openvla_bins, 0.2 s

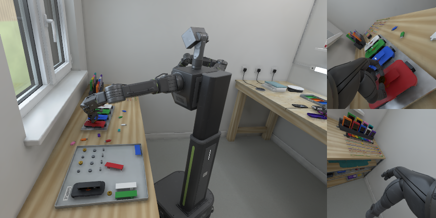R 110 -293 1726, -8 90 42, -66 -36 66, 81, tips 13 -11 103, 20 90 104, 5 89 105, -8 34 55, -18 33 50. L -484 90 1345, -8 91 41, 14 42 -90, 6, tips 9 -26 90, 21 -51 92, 5 -37 63, -8 -35 56, -18 -34 51. Base. Camera 1525, 8 -91 -42

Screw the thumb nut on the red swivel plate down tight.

128 128 128 128 128 128 253 128 128 128 128 128 128 128 128 128 128 128 128 128 128 128 128 128 128 128 128 128 0 126 129 129 131 127 129 128 128 128 128 128 128 128 128 128 128 128 128
